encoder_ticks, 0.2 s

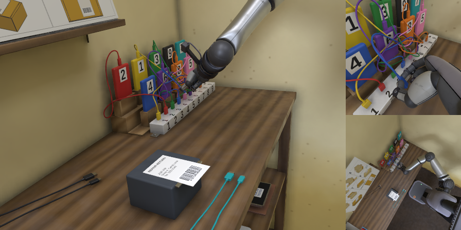R joints 97 35 51 101 36 69 7, 590 -141 112, 66 28 -70, 23 -96 -17, 0, tips 15 30 89, 15 49 92, 5 38 53, -9 36 47. Torso joints 825. Base. Camera 160 702 419, 45 -81 -38, -89 -45 -8
3153,2447,2633,3200,2453,2836,2122,0,15,30,89,15,49,92,5,38,53,-9,36,47,825,0,0,2048

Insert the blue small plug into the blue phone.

3123,2412,2657,3178,2374,2917,2220,0,17,42,83,18,36,84,5,38,53,-9,36,48,826,0,0,2048
